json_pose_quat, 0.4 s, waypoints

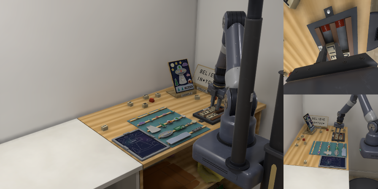R 406 -279 44, 11 2 -99, -99 -1 -11, 28. Base. Camera -676 1090 844, 72 -57 -39, -62 -78 -1
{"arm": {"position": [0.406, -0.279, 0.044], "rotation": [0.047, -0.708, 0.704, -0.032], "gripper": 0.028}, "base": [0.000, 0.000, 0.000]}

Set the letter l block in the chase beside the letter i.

{"arm": {"position": [0.410, -0.274, 0.033], "rotation": [0.004, -0.709, 0.705, 0.004], "gripper": 0.020}, "base": [0.000, 0.000, 0.001]}
